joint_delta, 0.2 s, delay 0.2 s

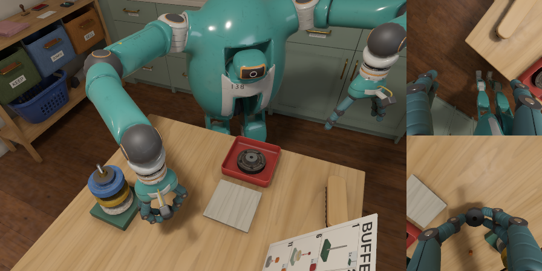R joints 93 64 -80 65 -79 89 -81, 566 -355 112, 0 1 -100, 21 -98 -1, 26, tips 0 -22 145, 12 20 146, -12 22 146. L joints 89 64 -61 104 -82 99 -29, 445 198 150, 0 0 -100, 0 -100 0, 126, tips 0 75 145, 12 -74 147, -12 -74 147. Torso joints 484. Base. Camera 919 -295 690, -70 10 -71, 21 97 -8

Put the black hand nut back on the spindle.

R551506523471505575310485t500512496i500491497m500489497 B500500500
